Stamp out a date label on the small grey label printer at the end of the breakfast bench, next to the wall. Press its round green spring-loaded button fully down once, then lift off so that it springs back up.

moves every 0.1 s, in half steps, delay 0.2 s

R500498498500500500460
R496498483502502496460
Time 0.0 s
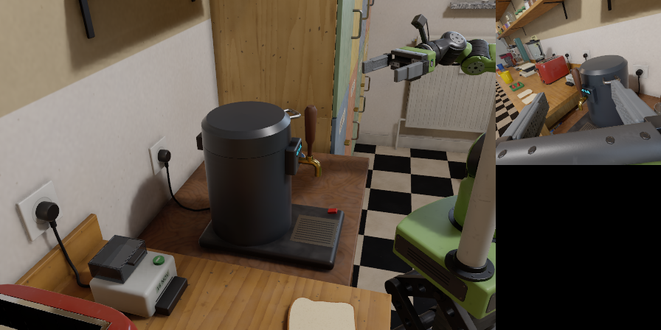C528 R573574489412507452452505588094e682577491

R488496462509506491460
R482490433516510486460
R474488410522512481460
R468492397527514479460
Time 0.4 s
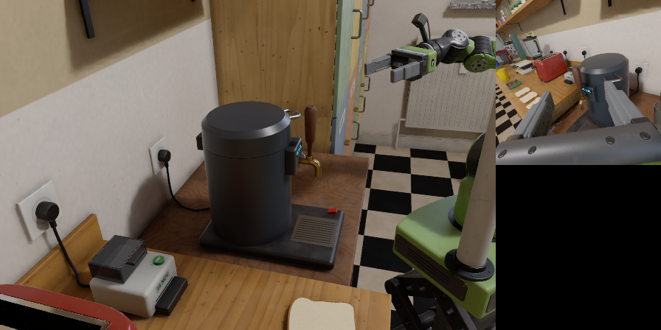C528 R571574484412512455455503589068e682574489

R464496395527514479460
R462498399527512479467
R457502402526510481500
R449508405524506483500e452444426
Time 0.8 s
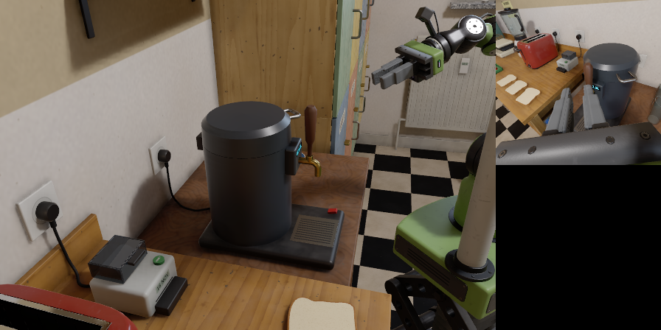C528 R565573464411533468464492593011e680555469

R443512407522504483500e442450443
R438516412520504484500e433452454
R433520418518502486500e422456460
R427526423516500488500e409458469
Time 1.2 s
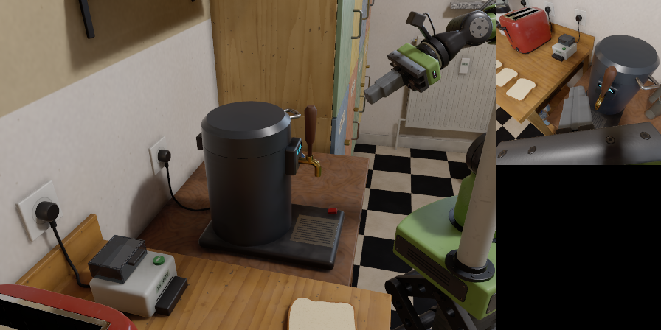C528 R554575445415549479467481592000e669542452

R420530428513500490500
R417532438509500489500
R416536444505498491500
R413538449503498490500
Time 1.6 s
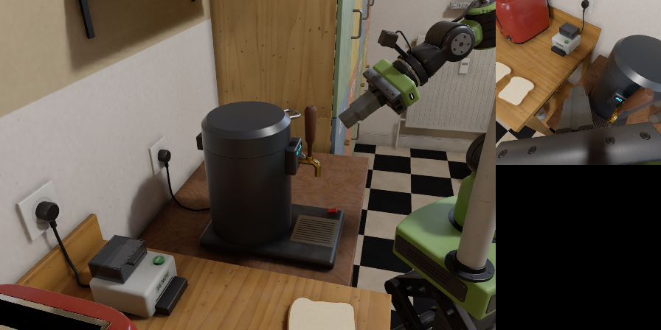C528 R538581429420558486466474590000e651534445

R411540453503498492500
R410542457501498492500
R408544461499498494500
R408544465499498494500
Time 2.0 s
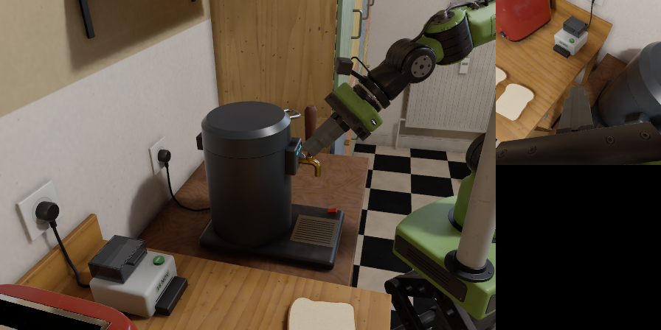C528 R520590419425565487463475589000e627530441

R407544469497496494500
R407546471495496495500
R406546475495498495500
R404546474493498495500
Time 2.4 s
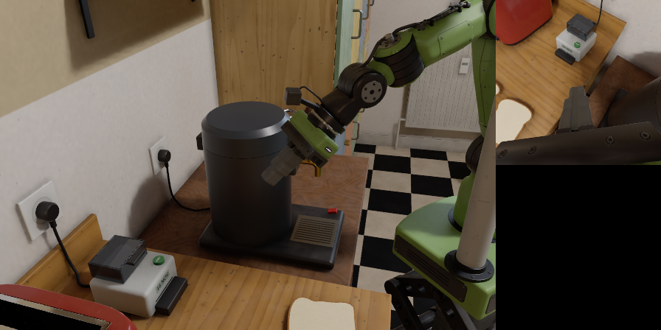C528 R501600411429569484460479589000e604534437

R404546476493496495500
R412544481492498497500e411564487
R421538487492498497500e423564487
R437530488494498499500e438556493
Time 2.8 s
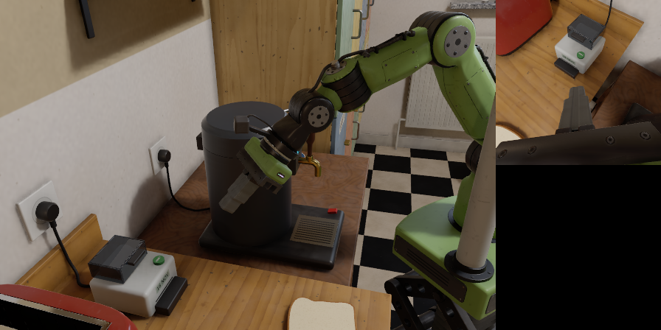C528 R481611406433571480458485589000e582544435

R451520492496498500500
R470510494
R488502497
hold
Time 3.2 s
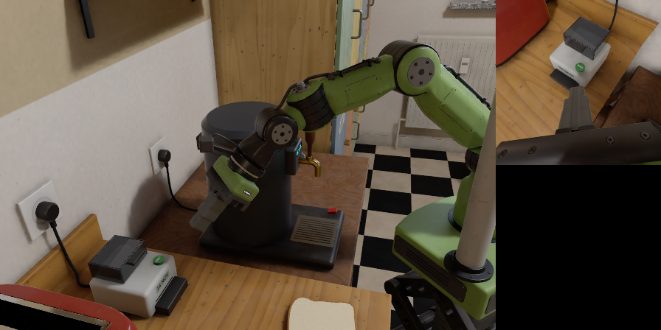C528 R469618403434572476457490590000e569556433

hold
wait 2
R504494500
hold
R504494500
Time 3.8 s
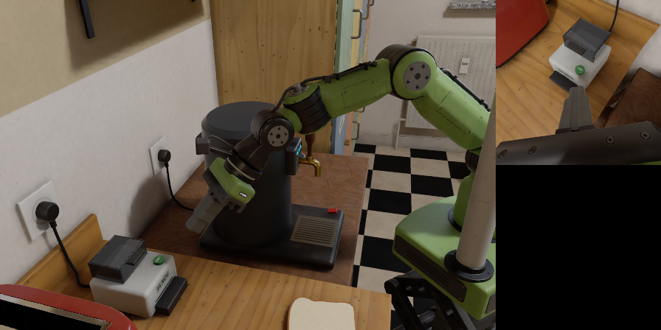C528 R468618403434571476457490590000e567557433

hold
hold
R500498498
R480504496498500502500
R457510491498500504500
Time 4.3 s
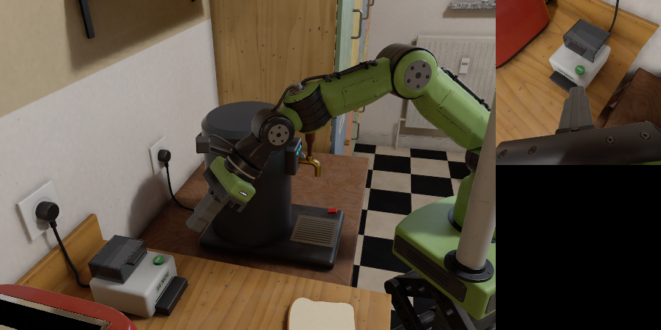C528 R468617403434571476457490590000e568557433

R437516486497502506500e450568496
R431520484497502508500e446582494
R443524489497504508500e455578493
R459526493
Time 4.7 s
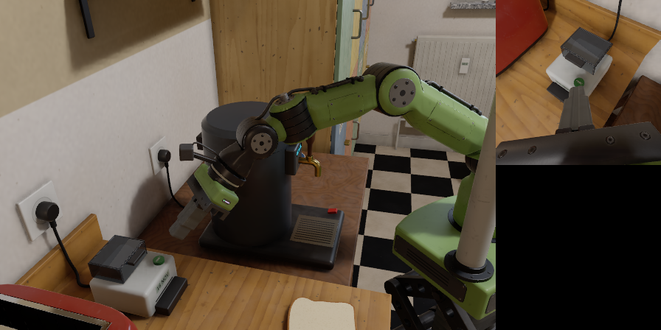C528 R458620401432569475458490590000e562565432

R478524495500502504500
R490522497
R498520498
R500518498
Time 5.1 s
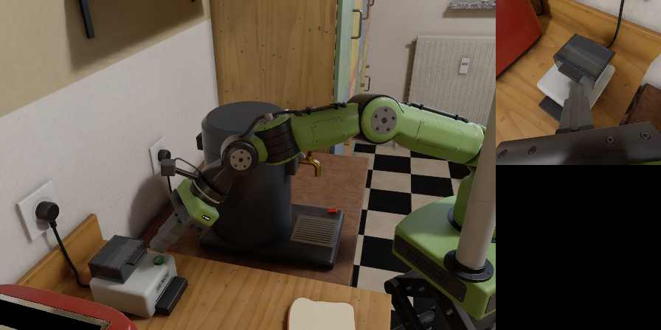C528 R450626399430567476459490591000e554578430

R500516500
R502514500
R504512500
hold
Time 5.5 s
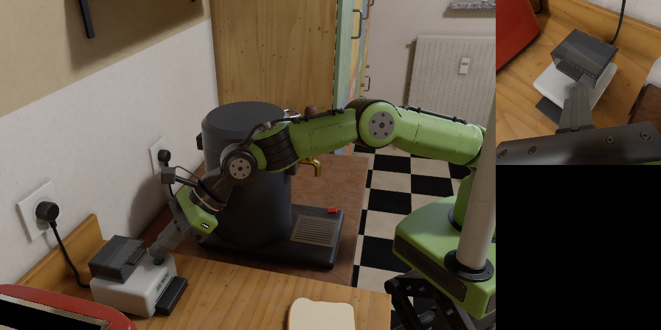C528 R449629399429566476459490591000e553580430

hold
R514490504500500498540
R525464507500500496540
R543432513500500498540
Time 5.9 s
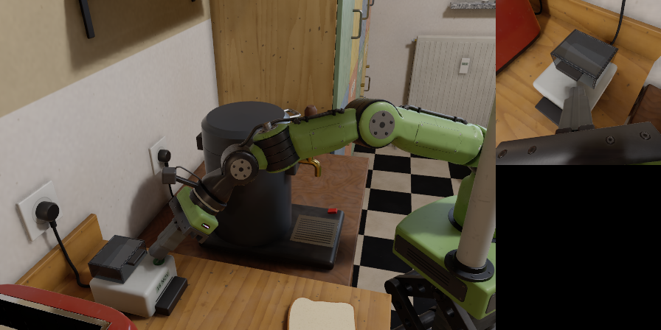C528 R450629399429566476459490591000e553580430

R560418519500500500540
R576418523500500500540
R578430525500500500540
R566450520500500500540
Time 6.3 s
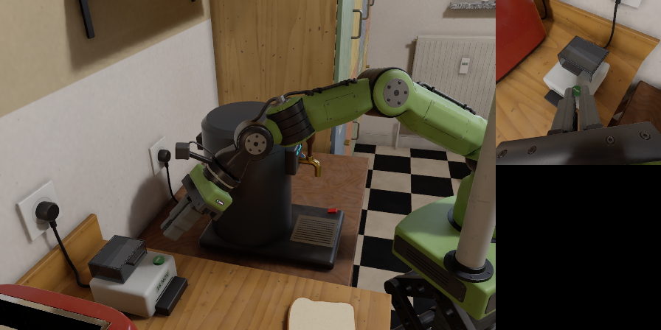C528 R459617402429566476459490591017e560567435

R547468514500500498540e539460509
R526482505500498498540e520480498
R510492501e506494497
R504498500500500500500e498500500
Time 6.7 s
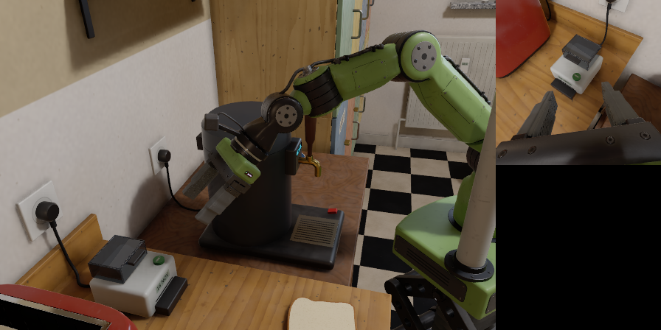C528 R470608406429566476459490591075e571553440

hold
hold
hold
hold
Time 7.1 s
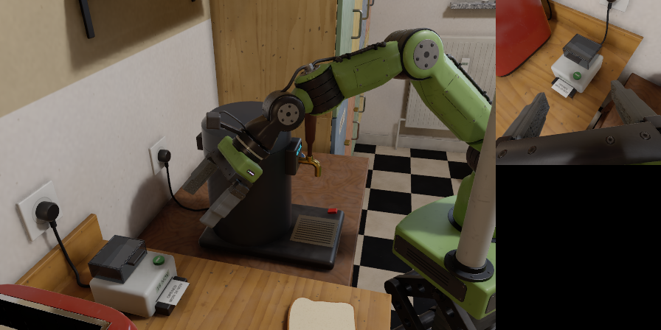C528 R470608406430567475459490591093e572552440

hold
hold
hold
hold
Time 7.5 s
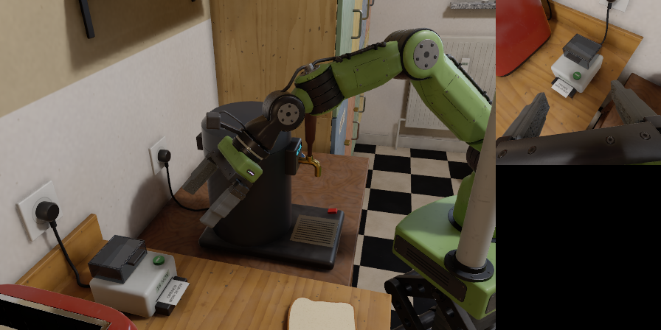C528 R470608406430567475459490591093e572552440

hold
hold
hold
hold
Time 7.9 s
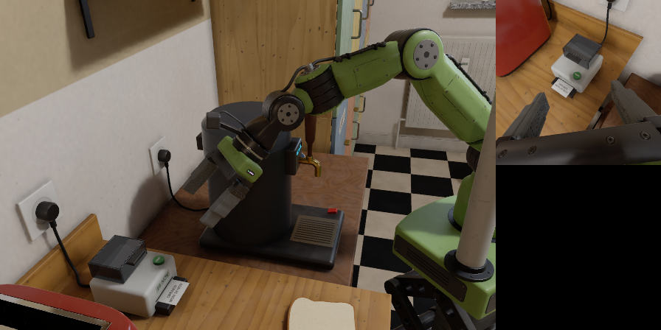C528 R470608406430567475459490591093e572552440

done
